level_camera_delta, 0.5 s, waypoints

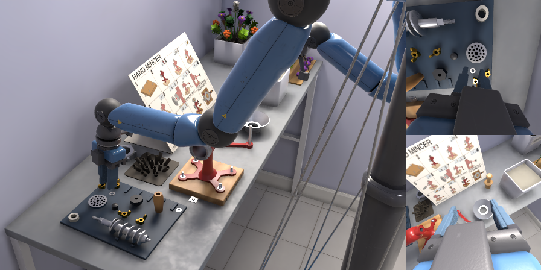R 212 619 1335, -52 68 52, 71 0 71, 78. L -262 839 1011, -9 99 -10, -74 0 67, 26. Base. Camera 901, 1 55 83, 100 -1 0

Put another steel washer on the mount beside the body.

R500500500 L499542501500501500500 B500500500
